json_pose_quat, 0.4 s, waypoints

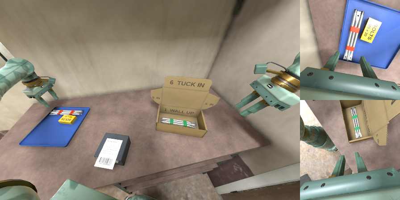R 485 -249 1092, -4 35 -94, 100 9 -1, 30. L 406 708 962, 1 -1 -100, -97 -25 0, 60. Base. Head 15 43. Camera 146 22 1378, 70 20 -68, 27 -96 0
{"right": {"position": [0.485, -0.249, 1.092], "rotation": [0.132, -0.664, -0.726, -0.117], "gripper": 0.030}, "left": {"position": [0.406, 0.708, 0.962], "rotation": [0.001, 0.789, -0.614, 0.004], "gripper": 0.060}, "base": [0.000, 0.000, 0.000], "head": [0.270, 0.751]}

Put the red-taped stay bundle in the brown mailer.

{"left": {"position": [0.410, 0.677, 0.892], "rotation": [0.000, 0.789, -0.614, 0.003]}}
